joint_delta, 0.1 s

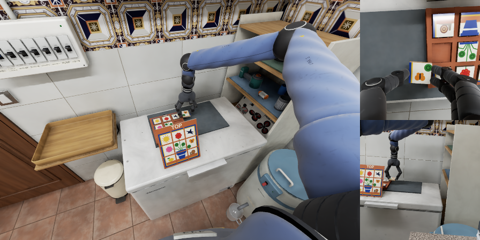R joints 98 36 -117 89 -67 7 56, 841 -254 76, 1 2 -100, 3 100 2, 51, tips 0 -37 177, 15 36 178, -15 36 178. Torso joints 786. Base. Camera 137 -27 753, 68 -18 -72, -25 -97 0

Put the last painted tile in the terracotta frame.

R500495504546510491509485t500507498i500494499m500495499 B500500500
